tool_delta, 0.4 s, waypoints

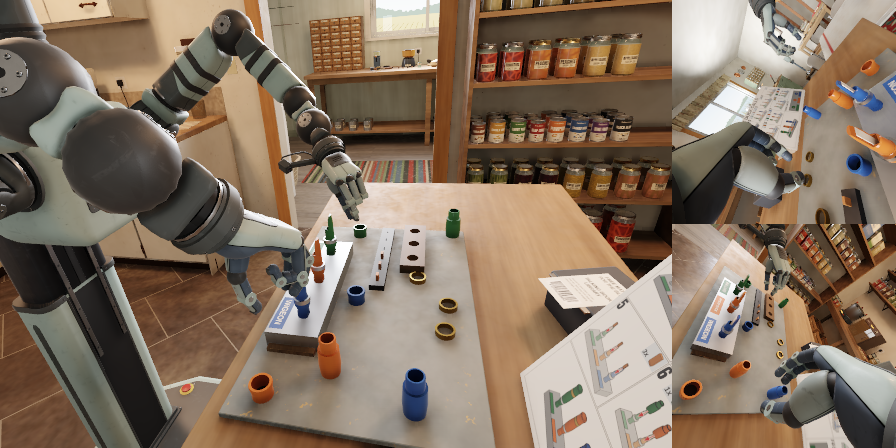R -86 241 321, -1 100 2, 74 0 67, 31, tips 12 18 104, 20 61 105, 5 62 105, -9 34 55. L 8 294 615, 27 93 -25, -30 33 90, 9, tips 12 -24 104, 13 -54 106, 5 -37 62, -8 -34 55. Base. Camera 460, -3 45 89, 100 8 0

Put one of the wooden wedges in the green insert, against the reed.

R500500500500500500501t500500500i500499500m500500500r500500500 L453539520485504540499t500501500i500500500m499500500r500500500 B500500500
